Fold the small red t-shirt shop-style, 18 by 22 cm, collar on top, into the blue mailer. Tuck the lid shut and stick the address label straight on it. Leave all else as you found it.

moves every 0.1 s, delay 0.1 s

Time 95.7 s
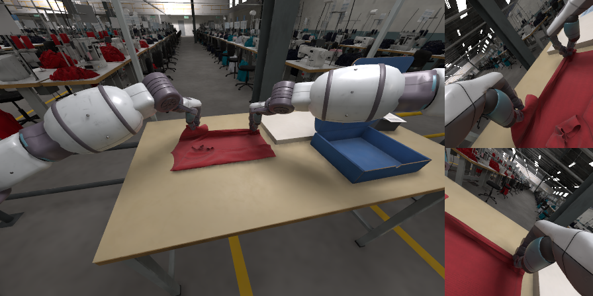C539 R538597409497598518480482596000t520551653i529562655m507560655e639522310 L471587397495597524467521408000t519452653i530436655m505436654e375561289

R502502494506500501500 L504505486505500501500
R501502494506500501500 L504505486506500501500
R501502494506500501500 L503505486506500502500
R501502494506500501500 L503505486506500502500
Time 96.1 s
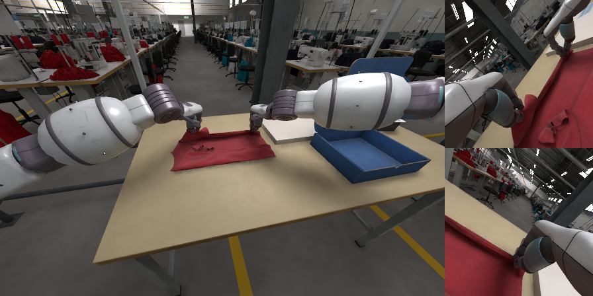C539 R538598407495597526480474594000t520551653i529562655m507560655e642524308 L472589391493594532466528410000t519452653i530436655m505436654e372563285

R501502494506500501500 L503505486505500501500
R501501494506500502500 L503505486505500501500e494506492
R502502495505500502500 L503505487505500501500e495506493
R501502495505500501500 L503507488505500501500e496508493
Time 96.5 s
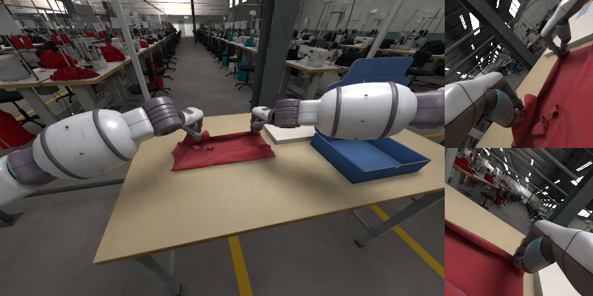C539 R539599405493594534481466592000t520551653i529562655m507560655e645528305 L473591386492591540466535413000t519452653i530436655m505436654e370567282

R501502496505500500500 L503508489505500501500e497509494
R500503496505500501500 L503507489505500501500
R501503495504500501500 L502507488504500501500
R501502495504500501500 L502507488504500501500
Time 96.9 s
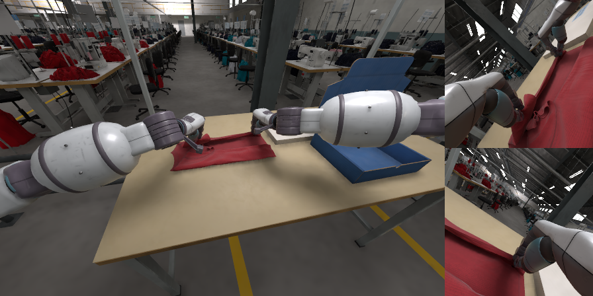C539 R539599403492591540482459589000t520551653i529562655m507560655e647531303 L475593381490588546465540415000t519452653i530436655m505436654e369570279

R501502495505500501500 L502508488505500502500
R501503496505500501500 L503507489505500501500
L503505493
hold
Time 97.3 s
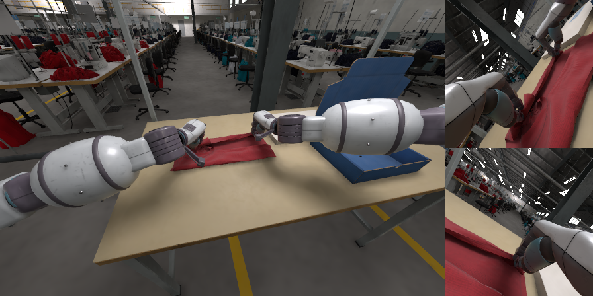C539 R539600402491588546482453587000t520551653i529562655m507560655e649533302 L475596377489585552465545418000t519452653i530436655m505436654e368574276

hold
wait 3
R500501499 L500501497
R500502498 L501502494
R501502497 L502503492
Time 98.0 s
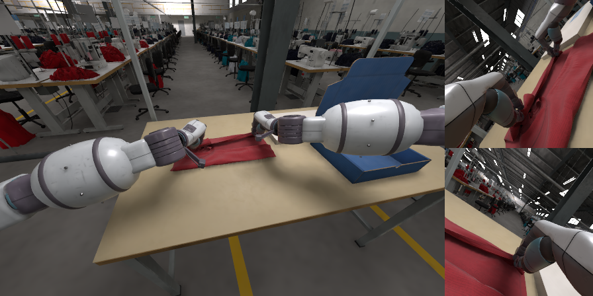C539 R539600402490588546482453587000t520551653i529562655m507560655e649534301 L476596376489585552465545418000t519452653i530436655m505436654e368575276

R501501497500499500500 L502503491500500501500
R501501498 L501503491e499498499
R500502498 L501502493
L501501496
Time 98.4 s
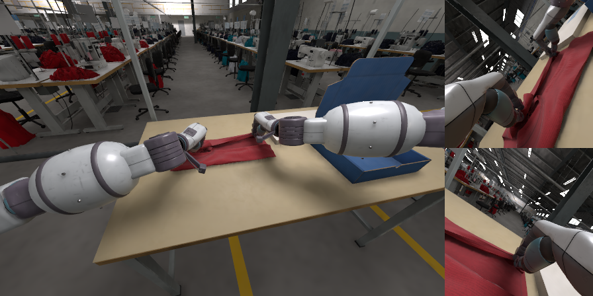C539 R540600401490588546481453586000t520551653i529562655m507560655e650534301 L476597373488585552464545418000t519452653i530436655m505436654e367576275

hold
hold
hold
hold
R501499500498500499500t505527488i500483492m500493495 L500499499498500499500t506473488i499520491m501508495
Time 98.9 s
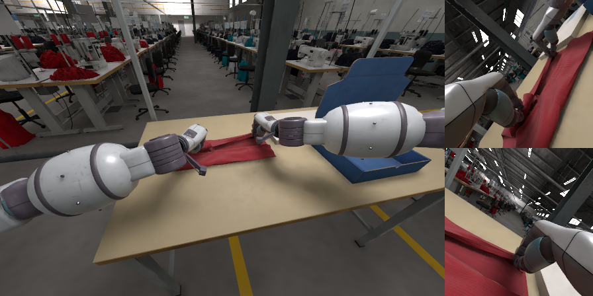C539 R540601400490588546481453586000t520551653i529562655m507560655e650534301 L476598372488585552464545418000t519452653i530436655m505436654e367576275

R501499500495500499500t503510495i500499499m499503498 L500499498496500499500t504488495i500506496m501498498
R500498500493500499500t502492499i501511500m499515499 L500498498496500499500t503507499i501489500m501487500
R500498499493500499500t503485501i502515501m500514501 L501498497496500499500t504514500i502484500m501486500
R500498499493500499500i501513501m500509501 L500498497495500499500t503517502i501482500m500485501
